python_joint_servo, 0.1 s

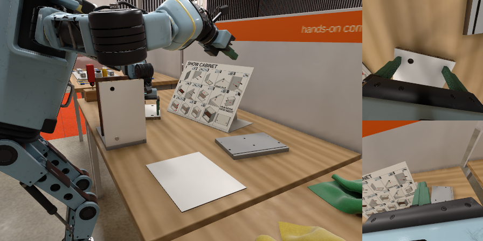R joints 97 76 -65 116 51 -51 45, 594 -389 1085, 86 7 -51, 8 -100 0, 0. L joints 88 17 -89 100 65 -88 -28, 414 20 788, 0 0 -100, -93 36 0, 105. Torso joints 427. Base. Camera 40 -1034 1139, 45 83 -33, 88 -48 1
right.servo_j([1.688, 1.334, -1.129, 2.024, 0.898, -0.895, 0.789])
right.gripper.move(0.000)
left.servo_j([1.543, 0.299, -1.545, 1.747, 1.126, -1.540, -0.491])
left.gripper.move(0.105)
torso.move(0.427)
base.move(0.000, 0.000, 0.000)

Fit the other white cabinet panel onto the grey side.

right.servo_j([1.689, 1.329, -1.129, 2.017, 0.901, -0.895, 0.783])
left.servo_j([1.509, 0.232, -1.513, 1.613, 1.102, -1.538, -0.321])
left.gripper.move(0.106)
